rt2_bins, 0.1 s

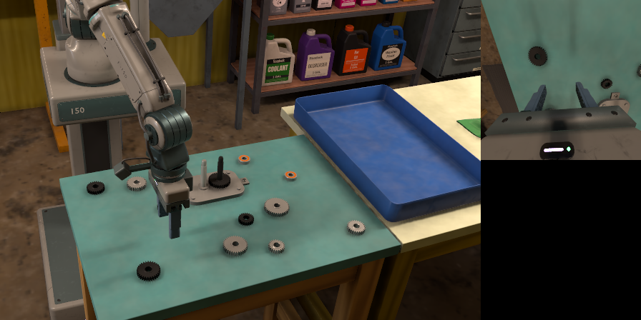R 638 51 876, 0 0 -100, -100 -8 0, 59. Base. Camera 1511 -169 1676, -75 31 -58, 34 94 7

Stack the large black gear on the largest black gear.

0 139 117 122 128 128 128 119 128 128 128
